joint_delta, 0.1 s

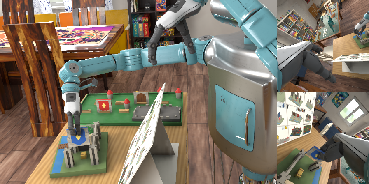R joints 90 38 -73 57 114 -67 -55, 640 -223 158, 7 15 -99, 40 90 16, 3, tips 15 36 125, 21 52 126, 4 54 125. L joints 132 24 -64 94 88 -115 69, 433 99 475, 0 0 -100, -100 0 0, 96, tips 15 12 123, 21 -106 124, 4 -106 125. Torso joints 279. Base. Camera 859 813 734, -38 -84 -40, -89 44 -8

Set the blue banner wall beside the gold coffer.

R495501501502499505497497t503513496i499490496m499496498 B500500500
